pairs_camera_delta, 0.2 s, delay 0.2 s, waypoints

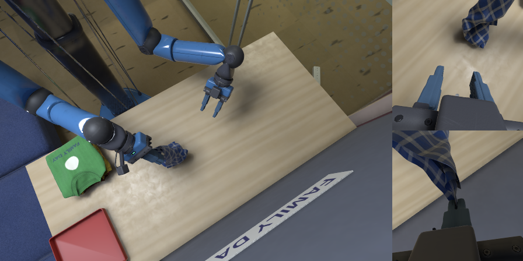R -125 97 734, 63 43 64, 75 -56 -36, 2. L 53 -80 859, -32 76 57, -87 -48 15, 45. Base. Camera 993, 0 -29 -96

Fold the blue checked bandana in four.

R: position x=-11 y=-2 z=-51 rotation rx=-1.9 ry=+5.4 rz=-4.6 grip=-2 | L: position x=-1 y=+0 z=+0 rotation rx=+0.4 ry=-0.1 rz=-0.4 | base forward=+0 left=+0 turn_left=+0.0
